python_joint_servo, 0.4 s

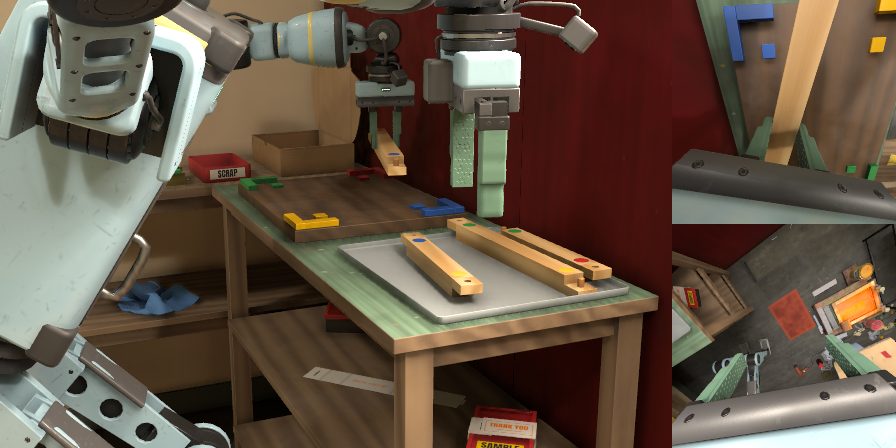R joints 16 117 26 109 117 -88 28, 436 -418 258, 0 0 -100, 0 -100 0, 110. L joints 144 82 -109 91 -86 91 99, 463 557 139, 1 -2 -100, -100 0 -1, 32. Torso joints 317. Base. Camera 271 -1186 428, 5 97 -25, 100 -6 -2
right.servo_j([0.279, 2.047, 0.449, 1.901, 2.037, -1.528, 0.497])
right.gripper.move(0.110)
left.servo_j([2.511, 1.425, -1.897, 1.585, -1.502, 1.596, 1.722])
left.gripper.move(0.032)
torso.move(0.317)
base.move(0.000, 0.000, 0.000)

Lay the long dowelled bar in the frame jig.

right.servo_j([0.280, 2.046, 0.449, 1.901, 2.037, -1.529, 0.497])
left.servo_j([2.494, 1.429, -1.873, 1.448, -1.509, 1.606, 1.844])
left.gripper.move(0.020)
